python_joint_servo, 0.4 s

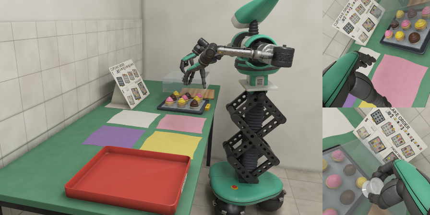R joints 64 39 -56 128 41 -101 64, 441 -72 219, 1 0 -100, 100 6 1, 20, tips 14 25 124, 25 60 126, 6 59 126, -10 43 56, -22 42 51. L joints 83 101 -74 116 114 -62 -35, 396 370 233, -1 1 -100, -70 72 1, 96, tips 15 12 123, 21 -106 124, 4 -106 125, -13 -107 122, -28 -104 102. Torso joints 278. Base. Camera 490 1905 585, 6 -95 -30, -100 -7 2
right.servo_j([1.111, 0.674, -0.984, 2.231, 0.709, -1.761, 1.118])
right.gripper.move(0.020)
right.move_thumb(0.014, 0.025, 0.124)
right.move_index(0.025, 0.060, 0.126)
right.move_middle(0.006, 0.059, 0.126)
right.move_ring(-0.010, 0.043, 0.056)
right.move_little(-0.022, 0.042, 0.051)
left.servo_j([1.444, 1.760, -1.288, 2.023, 1.985, -1.074, -0.612])
left.gripper.move(0.096)
left.move_thumb(0.015, 0.012, 0.123)
left.move_index(0.021, -0.106, 0.124)
left.move_middle(0.004, -0.106, 0.125)
left.move_ring(-0.013, -0.107, 0.122)
left.move_little(-0.028, -0.104, 0.102)
torso.move(0.278)
base.move(0.000, 0.000, 0.000)

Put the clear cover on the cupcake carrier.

right.servo_j([1.188, 0.428, -1.083, 2.063, 0.635, -1.806, 1.167])
right.gripper.move(0.005)
right.move_thumb(0.017, 0.044, 0.119)
right.move_index(0.021, 0.046, 0.121)
right.move_middle(0.006, 0.054, 0.124)
right.move_ring(-0.011, 0.043, 0.055)
right.move_little(-0.022, 0.042, 0.050)
left.servo_j([1.446, 1.761, -1.286, 2.023, 1.988, -1.076, -0.612])
